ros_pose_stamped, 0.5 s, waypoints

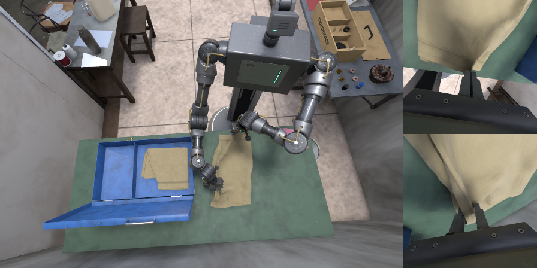R 672 -107 42, 36 36 -86, -18 93 32, 22. L 306 -67 111, 6 -27 -96, 31 -91 27, 2. Base. Camera 768 -152 1333, -33 -9 -94, -18 98 -3
right_pose: {position: {x: 0.6718, y: -0.1073, z: 0.0422}, orientation: {x: -0.056, y: 0.963, z: 0.175, w: 0.199}}
right_gripper: {position: 0.0222}
left_pose: {position: {x: 0.3063, y: -0.0669, z: 0.1114}, orientation: {x: 0.977, y: 0.162, z: 0.008, w: 0.137}}
left_gripper: {position: 0.0023}
base: {forward: 0.0000, left: 0.0000, turn_left: 0.000}

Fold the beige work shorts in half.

right_pose: {position: {x: 0.6722, y: -0.1059, z: 0.0429}, orientation: {x: -0.056, y: 0.963, z: 0.175, w: 0.199}}
left_pose: {position: {x: 0.3061, y: -0.0669, z: 0.1117}, orientation: {x: 0.977, y: 0.161, z: 0.009, w: 0.137}}
left_gripper: {position: 0.0002}
